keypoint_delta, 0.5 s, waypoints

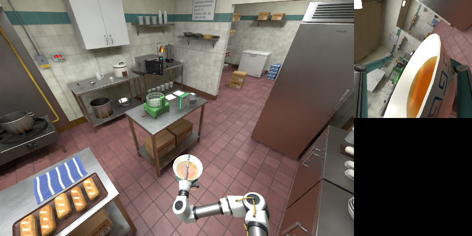R 77 823 576, 19 5 98, -1 100 -4, 140, tips 0 -76 199, 66 38 200, -66 38 200. Base. Head 0 36. Camera 984, 0 59 81, 100 0 0

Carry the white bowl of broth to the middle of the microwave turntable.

R501496500500520502499489497t500499500i494496501m505496501 B533489493
